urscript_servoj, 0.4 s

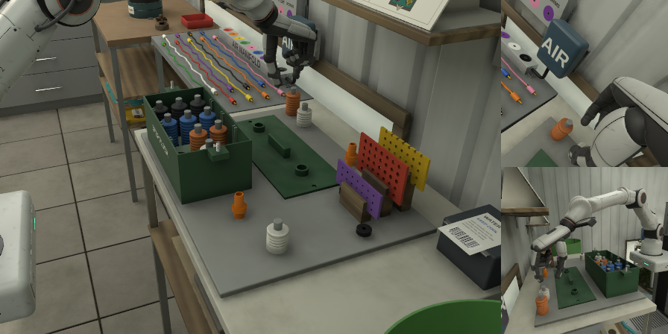R joints -24 46 57 -17 39 -1, 837 353 142, 10 3 -99, 94 31 10, 24, tips 21 35 176, 22 98 178, 9 62 105, -14 57 94, -30 56 84. Torso joints 458. Base. Camera 321 -763 612, 30 80 -52, 94 -35 0
servoj([-0.4184, 0.8064, 0.9956, -0.2930, 0.6887, -0.0103])
rq_move(210)
set_thumb([0.021, 0.035, 0.176])
set_index([0.022, 0.098, 0.178])
set_middle([0.009, 0.062, 0.105])
set_ring([-0.014, 0.057, 0.094])
set_little([-0.030, 0.056, 0.084])
set_torso([0.458])
set_base([0.000, 0.000, 0.0000])

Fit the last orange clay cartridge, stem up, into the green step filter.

servoj([-0.4427, 1.0034, 0.7133, -0.3610, 0.7675, 0.0283])
rq_move(211)
set_thumb([0.021, 0.036, 0.176])
set_middle([0.009, 0.063, 0.105])
